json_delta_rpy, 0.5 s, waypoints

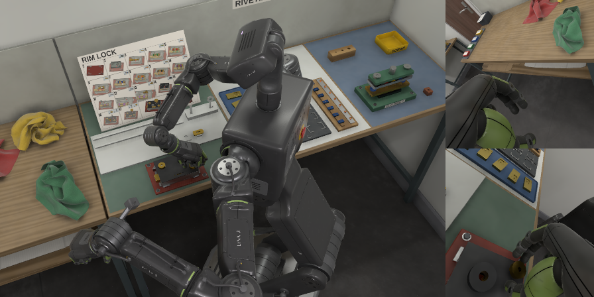R 298 -30 875, 1 0 -100, -81 -59 0, 33, tips 15 23 124, 23 71 125, 6 71 125, -10 40 66, -21 39 59. L 300 485 1101, 0 -1 -100, -100 0 0, 36, tips 15 -21 125, 24 -72 126, 6 -72 126, -10 -40 66, -22 -39 60. Base. Camera -233 861 2169, 27 -59 -76, -92 -39 -2

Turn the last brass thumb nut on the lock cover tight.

{"right": {"position": {"x": -0.9, "y": 0.7, "z": -0.1}, "rotation": {"roll": 0.0, "pitch": 0.5, "yaw": 61.4}, "grip": 0.26, "thumb": {"thumb_x": 0.0, "thumb_y": 4.0, "thumb_z": 0.0}, "index": {"index_x": 0.0, "index_y": -3.0, "index_z": 0.0}, "middle": {"middle_x": 0.0, "middle_y": -5.0, "middle_z": 0.0}, "ring": {"ring_x": -0.1, "ring_y": 0.0, "ring_z": -0.6}, "little": {"little_x": 0.2, "little_y": -0.1, "little_z": -0.1}}, "left": {"position": {"x": -0.7, "y": -0.7, "z": 0.6}, "index": {"index_x": 0.0, "index_y": -0.1, "index_z": 0.0}, "middle": {"middle_x": 0.0, "middle_y": 0.1, "middle_z": 0.0}, "ring": {"ring_x": 0.0, "ring_y": 0.0, "ring_z": -0.5}, "little": {"little_x": 0.2, "little_y": 0.0, "little_z": -0.3}}, "base": {"forward": 0.3, "left": 0.3, "turn_left": 0.0}}
